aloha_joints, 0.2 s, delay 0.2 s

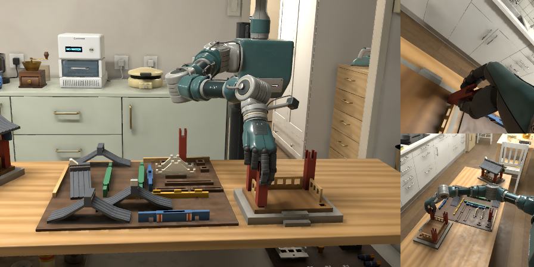R joints 78 29 -72 64 53 -66 37, 746 -143 107, -1 0 -100, 100 -1 -1, 19, tips 15 28 124, 24 62 126, 6 63 125, -11 43 56, -22 42 51. Torso joints 638. Base. Camera 1743 -421 480, -96 12 -25, 11 99 3
[1.355, 0.503, -1.256, 1.124, 0.933, -1.146, 0.654, 0.20, 0.015, 0.028, 0.124, 0.024, 0.062, 0.126, 0.006, 0.063, 0.125, -0.011, 0.043, 0.056, -0.022, 0.042, 0.051, 0.638, 0.000, 0.000, 0.000]

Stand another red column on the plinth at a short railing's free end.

[1.346, 0.502, -1.257, 1.124, 0.928, -1.140, 0.657, 0.17, 0.015, 0.029, 0.124, 0.024, 0.062, 0.126, 0.006, 0.063, 0.125, -0.011, 0.043, 0.055, -0.022, 0.042, 0.051, 0.638, 0.000, 0.000, 0.000]
